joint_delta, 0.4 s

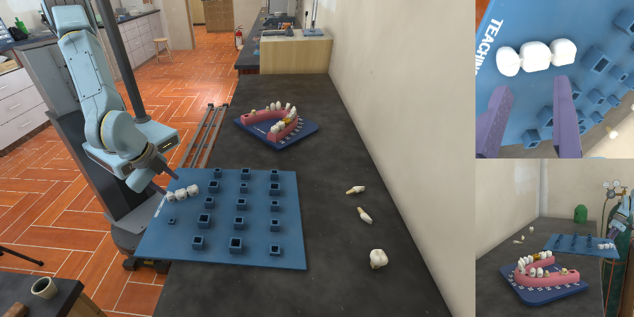R joints 19 31 -4 102 24 59 -57, 575 -113 77, 24 40 -88, 9 90 44, 38. Torso joints 452. Camera 1017 -368 491, -51 61 -61, 79 61 -6

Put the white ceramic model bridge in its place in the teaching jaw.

R547523488503618600639497
